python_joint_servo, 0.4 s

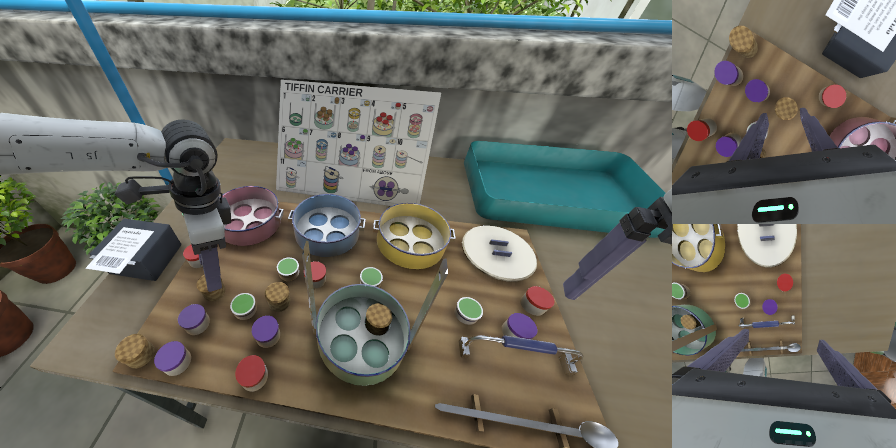R joints 112 76 -98 120 -79 99 -120, 362 -343 225, 0 0 -100, -26 -97 0, 128. L joints 102 47 -118 101 -85 82 -3, 435 289 87, -12 16 -98, 81 59 0, 59. Torso joints 358. Base. Camera 150 10 548, 69 8 -72, 11 -99 0
right.servo_j([1.947, 1.331, -1.706, 2.103, -1.379, 1.723, -2.102])
right.gripper.move(0.128)
left.servo_j([1.782, 0.815, -2.053, 1.755, -1.491, 1.425, -0.052])
left.gripper.move(0.059)
torso.move(0.358)
base.move(0.000, 0.000, 0.000)

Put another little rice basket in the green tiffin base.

right.servo_j([1.947, 1.330, -1.706, 2.103, -1.379, 1.724, -2.101])
left.servo_j([1.776, 0.847, -2.066, 1.764, -1.514, 1.420, -0.069])
